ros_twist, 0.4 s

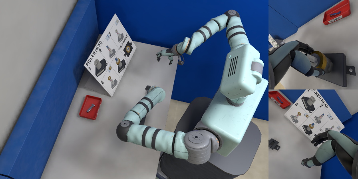R 416 -197 227, 0 0 -100, 99 17 0, 54, tips 13 6 104, 18 72 105, 4 72 106. L 388 113 93, 0 0 -100, -43 -90 0, 51, tips 13 -8 105, 19 -71 105, 4 -71 106. Base. Camera 117 615 1397, 25 -42 -87, -83 -56 3

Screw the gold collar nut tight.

right_twist: {linear: {x: -0.001, y: 0.000, z: 0.000}, angular: {x: 0.00, y: 0.00, z: 0.00}}
right_gripper: {position: 0.054}
right_thumb: {thumb_x: 0.000, thumb_y: 0.000, thumb_z: 0.000}
right_index: {index_x: 0.000, index_y: 0.000, index_z: 0.000}
right_middle: {middle_x: 0.000, middle_y: 0.000, middle_z: 0.000}
left_twist: {linear: {x: -0.001, y: 0.000, z: 0.000}, angular: {x: 0.00, y: 0.00, z: 0.00}}
left_gripper: {position: 0.057}
left_thumb: {thumb_x: 0.000, thumb_y: 0.070, thumb_z: 0.010}
left_index: {index_x: 0.003, index_y: -0.047, index_z: 0.005}
left_middle: {middle_x: 0.000, middle_y: -0.035, middle_z: 0.005}
cmd_vel: {linear: {x: 0.000, y: 0.000}, angular: {z: 0.000}}
